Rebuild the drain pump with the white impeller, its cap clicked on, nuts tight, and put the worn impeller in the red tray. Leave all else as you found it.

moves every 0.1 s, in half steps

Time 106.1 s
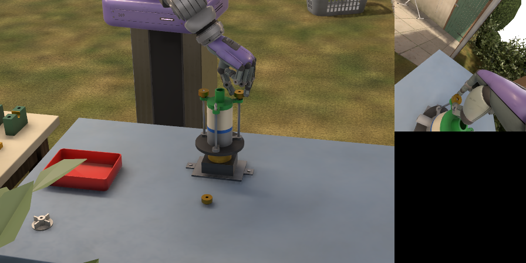C528 R518639557500600500594500466001t516532621i516565622m507532570r492529564l483531557e484589588

R499496504500520500500t500505498i500496499
R499498504502556501500t500499500i500501500r500499500
R499498504502592501500r500500501
R499498504500614500500t501499500i500501500r500500499
R499498504498620501500r500500499
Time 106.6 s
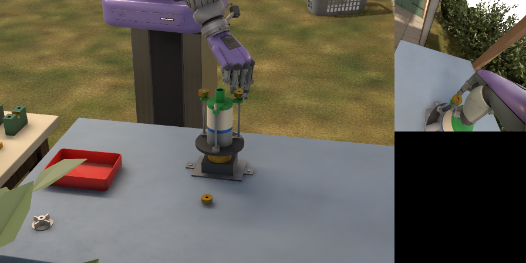C528 R518639557500600502553501415005t515530621i516568622m507532570r493529565l483531557e490589600

R499496502498620501500t501499500i500501500r500500499
R500496500498618501500
R500496500497620503500
R498496499497620503500t499499501i499503501m499504516r499503514l499502514
R498496499497618503500i499499500
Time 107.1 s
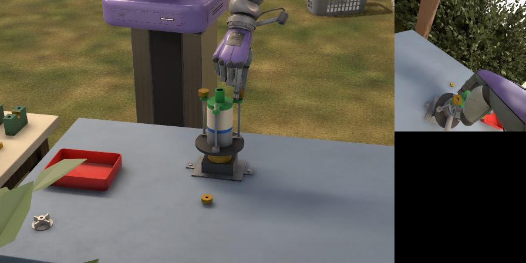C528 R518639557501600501453501412009t515528622i516570623m506533578r492529572l482531563e512589606

R498498499499612502500i499495500
R500498500499576502500m500502505r499501503l500501504
R498496499499538504500
R497496503501510502500t500502499i500501500
R498498501501498502500t501510497i501493499m500499499r500499498l501500499
